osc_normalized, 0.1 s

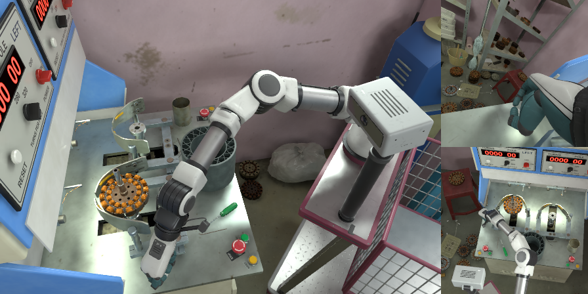R 579 645 38, 0 0 -100, -9 100 0, 0, tips 17 35 107, 19 53 108, 6 43 70, -10 41 62. Camera 283 829 877, 38 -57 -73, -83 -56 0

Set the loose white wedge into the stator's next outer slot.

[-0.015, -0.012, 0.113, 0.041, 0.027, 0.000, 1.00, 0.000, 0.000, 0.000, 0.000, 0.000, 0.000, 0.000, 0.000, 0.000, 0.000, 0.000, 0.000]
